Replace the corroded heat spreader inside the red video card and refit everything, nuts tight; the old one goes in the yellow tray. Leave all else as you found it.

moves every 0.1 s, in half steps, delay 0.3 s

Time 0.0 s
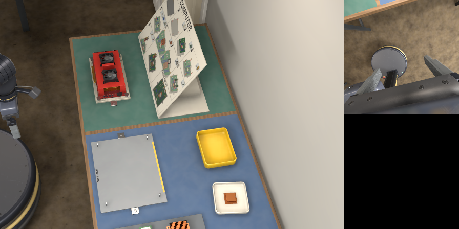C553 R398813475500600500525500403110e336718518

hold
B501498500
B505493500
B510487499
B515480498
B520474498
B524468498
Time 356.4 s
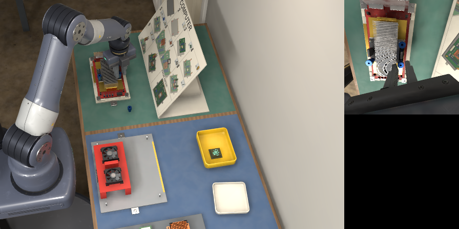C553 R473848557500600500577500563019e441735501

R497498495500570500500
R497498495501610498500
R495498496501618498500
R495498496500618500497
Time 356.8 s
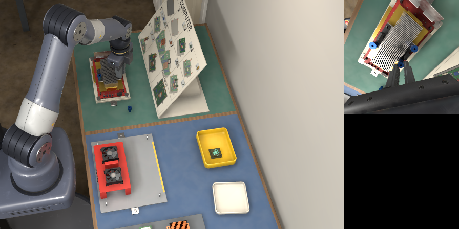C553 R473848557500600500548500588014e442735501

R494498498500618500497
R494498498500618500497
R496498501502620499497
R496498501502618499497
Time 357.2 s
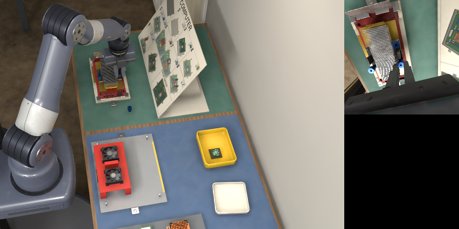C553 R472849557500600500598500518013e441735501

R498498501500602500510
R500498500500520500507
R503498497502430501500
R504498495502390501500
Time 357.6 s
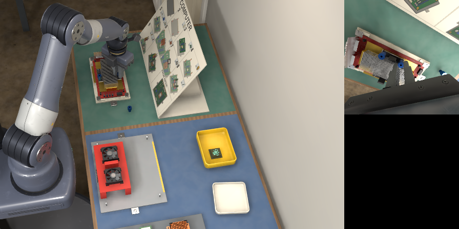C553 R471849557500600500577500436013e441735501

R504500495500384500500
R505500497500382500500
R504498499500382500500
R504498501500382500500
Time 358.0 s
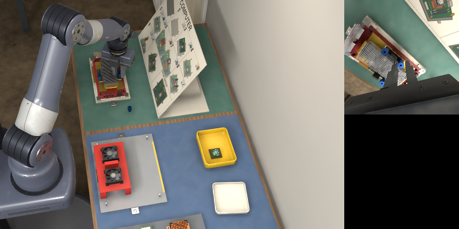C553 R472848557500600500598500479020e441734500

R504498501500382500500
R502500501500384500500
R501500502500396500491
R500498500500476500500
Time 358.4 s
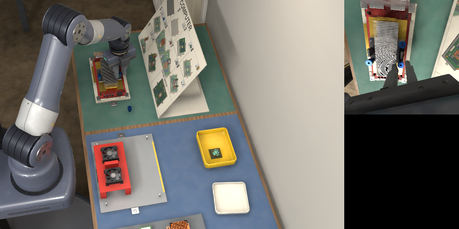C553 R473848557500600500577500564020e441735501

R497498495500564500500
R497498495501604498495
R497496497501610498500
R495496496500610500500
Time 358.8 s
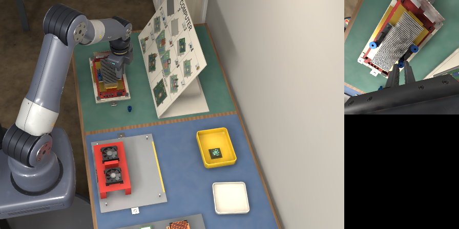C553 R473849557500600500546500589014e442735501

R494496498500610500500
R496496499500612500500
R496496499502612501500
R496496501502612499500
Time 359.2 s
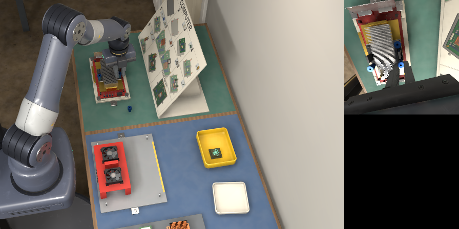C553 R473849557500600500597500526014e441735501

R496496501501604498500
R498496501500564500500
hold
hold
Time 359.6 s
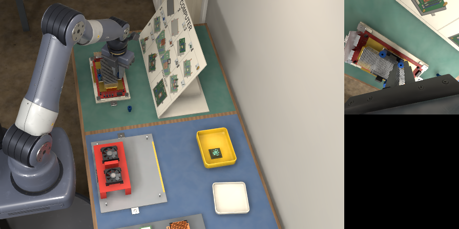C553 R471849557500600500584500445014e441735501

hold
R502496499502456501510
R505496497502412501506
R505498497500396500500
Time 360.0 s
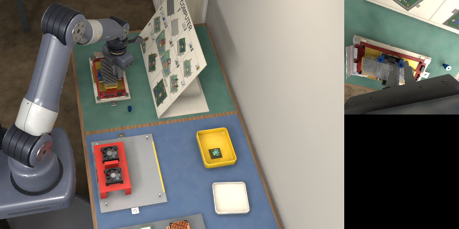C553 R471849557500600499572500431014e441735501

R503500497500396500500
R503500497500396500500
R503498497500396500500
R502498499500396500500
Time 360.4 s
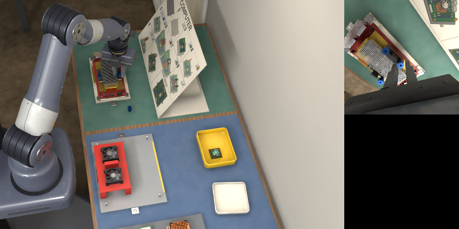C553 R472848557500600500599500486020e441735501

R504500501500398500500
R504500501500398500500
R502498501500408500480
R500498500500466500500
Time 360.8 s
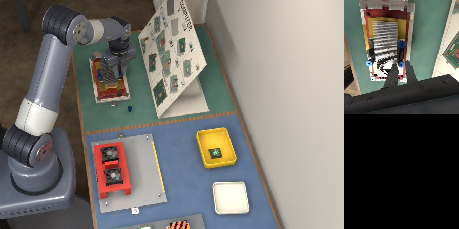C553 R473848557500600500580500560020e441735501

R499498498500532500500
R497498497502560501500
R497498497502566501500
R497498497500566500500
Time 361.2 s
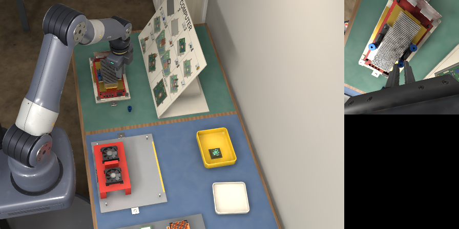C553 R473848557500600500549500587013e442735501

R497498497500566500500
R497498497500566500500
R499498498500562500500
R499498498500548500500
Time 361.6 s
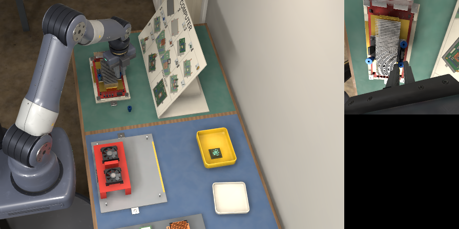C553 R473848557500600500581500559013e441735501

R501498498500490500500
hold
hold
hold
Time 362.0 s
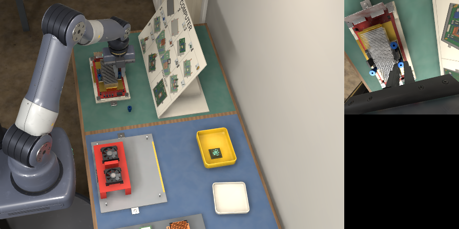C553 R473848557500600500598500521013e441735501

hold
R499498498500514500500
R499498498500528500500
R499498498500534500500
R499498498500534500500
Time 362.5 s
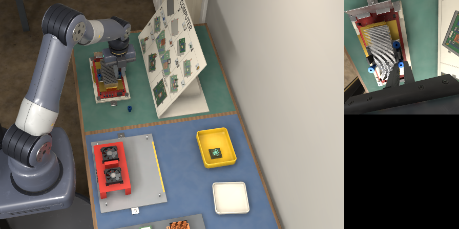C553 R473848557500600500596500530013e441735501

R499498498500522500500
hold
hold
R499498498500504500510
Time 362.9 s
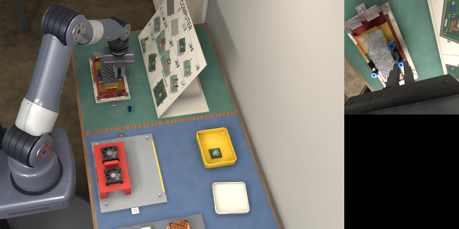C553 R472848557500600500600500508013e441735501

R499498498500502500509
hold
hold
R500500500
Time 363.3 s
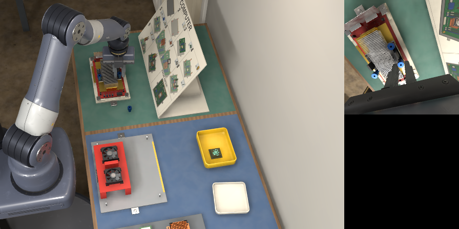C553 R472848557500600500600500506022e441735501

hold
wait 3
R499488498
R502480494
R509478475502498501500
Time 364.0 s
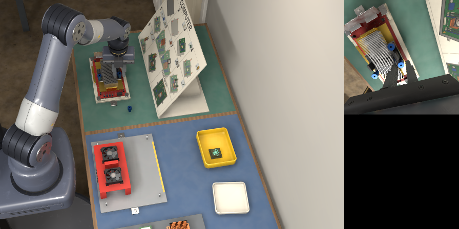C553 R472849557500600500600500506022e441735501

R516480450500494500500
R524488428500490500500
R532496413500488500500
R534498408500486500500
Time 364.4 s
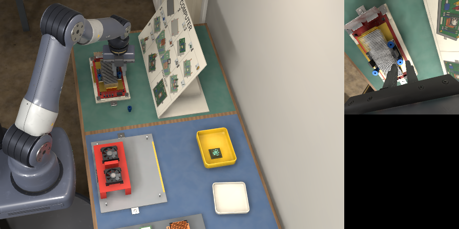C553 R473846555500600500600500506022e441733498

R531500409500486500500
R526512426500490500500
R518522449501494498500
R507524473499496498500
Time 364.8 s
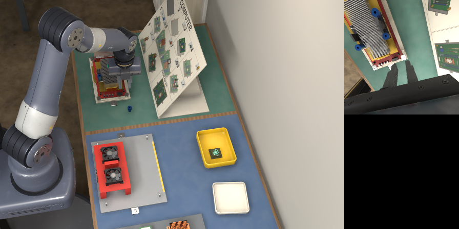C553 R479844537500600500599500515022e442727488

R503520490498498499500
R501512498
hold
R499500498
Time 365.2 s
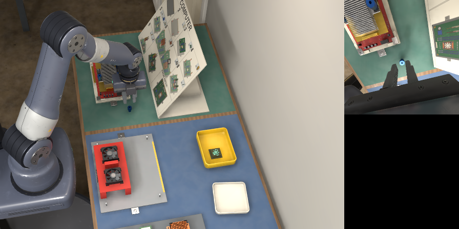C553 R483847526500600501598500521022e444727484

hold
hold
R501506498
R498514499
R498522499
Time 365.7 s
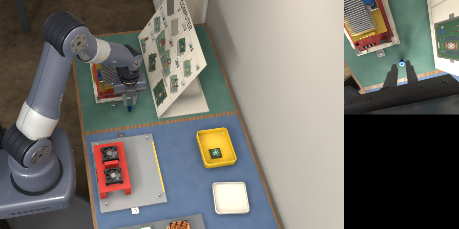C553 R483850525500600500598500521022e445727485

R499526498
R499522498
R499516498
R499508498
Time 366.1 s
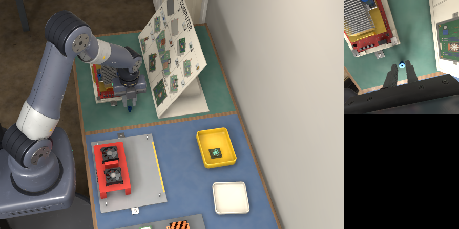C553 R483853525500600500598500521022e447729487

hold
hold
R500498500500500500489
hold
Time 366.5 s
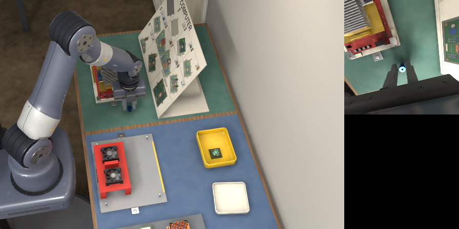C553 R483857525500600500598500521022e449730488

hold
hold
hold
R501498498502500501496
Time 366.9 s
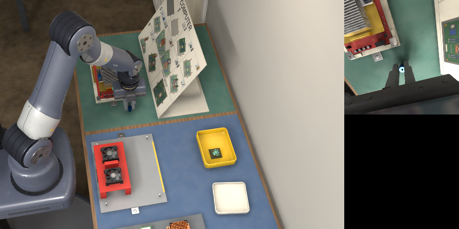C553 R483857525500600500598500521014e449731489

R501498498502500501505
hold
R499500498
R499494498
R499482498
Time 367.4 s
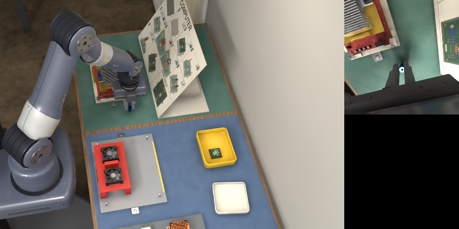C553 R483857526500600500598500521014e449730488

R499462498
R501438498
R489434511500492500500
R470448535500476500500
R451466559500460500500
